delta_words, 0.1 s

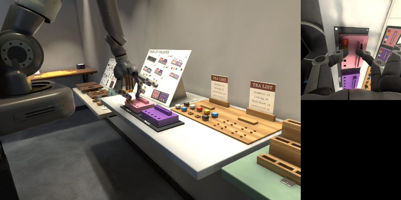R -108 265 991, 17 98 10, 85 -19 49, 20, tips 0 -19 171, 30 122 159, 0 24 178, -30 125 157. Base. Camera 327, -2 29 96, 100 7 0

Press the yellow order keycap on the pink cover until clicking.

R right 7 down 16 away 3 tipaway 1 tipright 1 open 11t500488507i500503497m500499500r500500500
